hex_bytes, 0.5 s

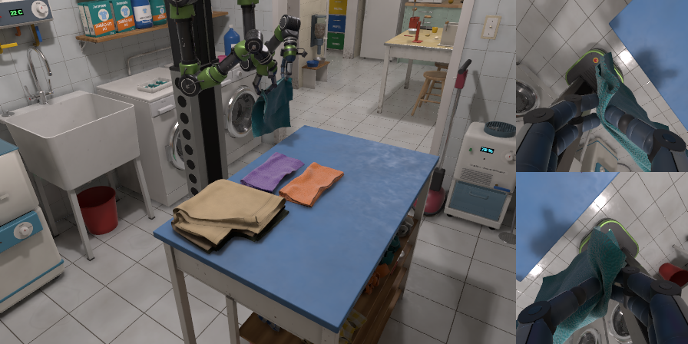R 7 537 1597, -16 98 9, -95 -12 -28, 3, tips 0 -10 142, 12 11 144, -12 10 145. L 115 515 1750, -14 99 10, 15 12 -98, 3, tips 0 11 142, 12 -11 145, -12 -8 144. Base. Camera 1638, -2 51 86, 100 3 0

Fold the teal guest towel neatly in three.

8C0767A6A824837899FFF8008008008008008008008008008B08B0A6C7C082F76CFFF800800800800800800800800800800800800
